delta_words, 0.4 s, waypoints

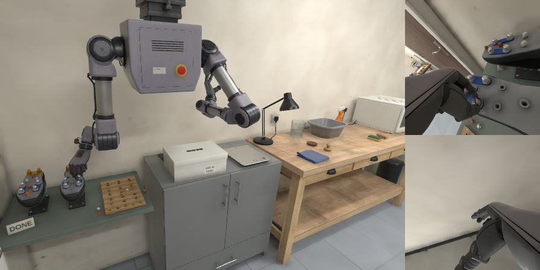R 103 149 1405, 64 -68 34, -73 -41 55, 96, tips 15 -12 123, 26 105 124, 5 106 125, -16 106 122, -40 102 103. L -615 624 1049, 0 100 0, 22 0 98, 3, tips 14 -33 124, 22 -59 125, 5 -44 73, -11 -40 64, -27 -38 58. Base. Camera 813, 1 34 94, 100 -3 0

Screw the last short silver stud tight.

R right 0t500500500 L left 2 near 2 cw 46 close 3t502486495i499514495m500500496r500500496l500500496 B500500500
